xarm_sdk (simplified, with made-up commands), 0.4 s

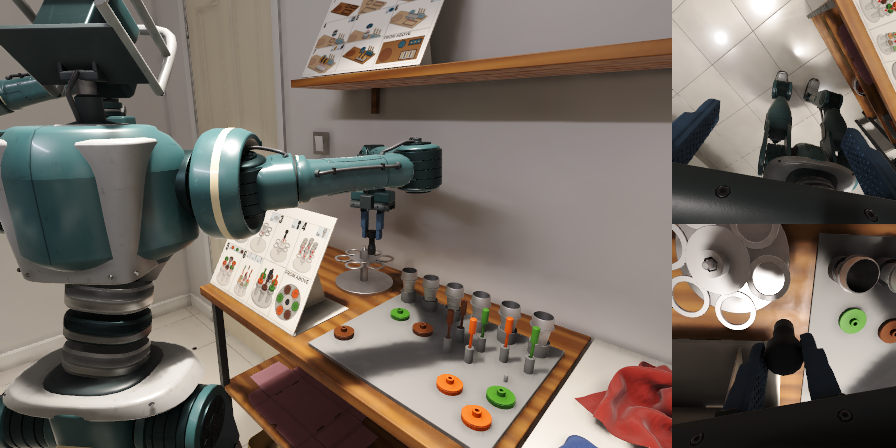R 438 -446 195, -2 0 -100, -44 -90 1, 30. L 309 170 389, 0 0 -100, 0 -100 0, 110. Base. Camera -552 -432 511, 96 8 -28, 8 -100 -1
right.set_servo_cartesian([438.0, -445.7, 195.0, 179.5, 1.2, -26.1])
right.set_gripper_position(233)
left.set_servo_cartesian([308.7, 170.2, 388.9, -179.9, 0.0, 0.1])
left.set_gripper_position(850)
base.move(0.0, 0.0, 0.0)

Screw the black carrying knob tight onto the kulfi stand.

right.set_servo_cartesian([525.9, -427.2, 200.8, 179.9, 0.5, -14.2])
right.set_gripper_position(0)
left.set_servo_cartesian([308.7, 170.3, 389.1, -180.0, 0.1, 0.0])
